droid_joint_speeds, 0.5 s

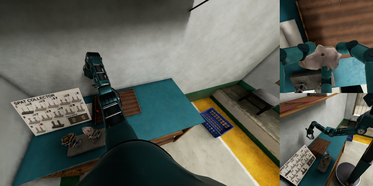R joints -21 63 58 24 -85 145, 656 268 284, 6 2 -100, -49 -87 -5, 40, tips 0 -28 152, 23 13 152, -26 15 152. Torso joints 733. Base. Camera 107 -7 784, 64 -6 -77, -10 -100 0

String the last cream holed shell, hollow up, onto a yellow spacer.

[-0.29, -0.39, 0.91, -0.01, -0.49, 0.22, 0.83, 0.000, 0.000, 0.000, 0.000, 0.000, 0.000, 0.000, 0.000, 0.000, 0.000, 0.000, 0.000, 0.000]
